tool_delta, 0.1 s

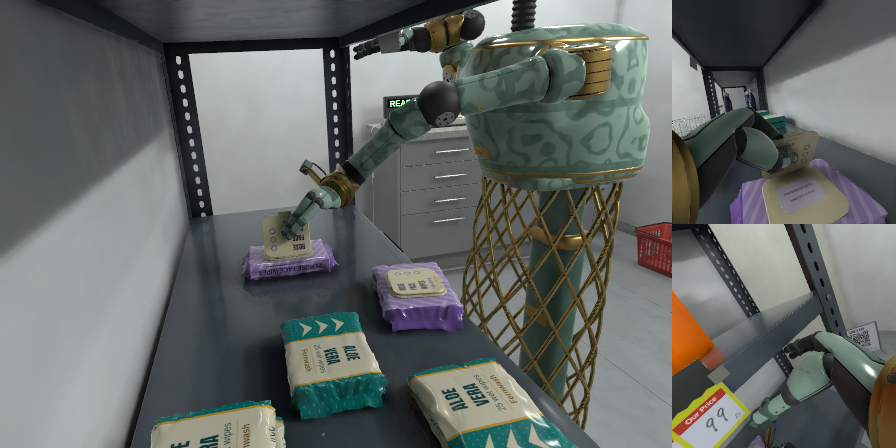R 79 -46 894, -74 28 -61, -64 0 77, 81, tips 13 -10 103, 18 89 104, 3 90 105. L -92 236 655, -68 61 -41, -14 44 89, 0, tips 12 -31 104, 14 -41 105, 4 -42 104. Camera 310, -2 33 94, 100 5 0

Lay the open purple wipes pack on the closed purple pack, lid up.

R500500501 L516499486501500501500t502485494i502511495m500504498
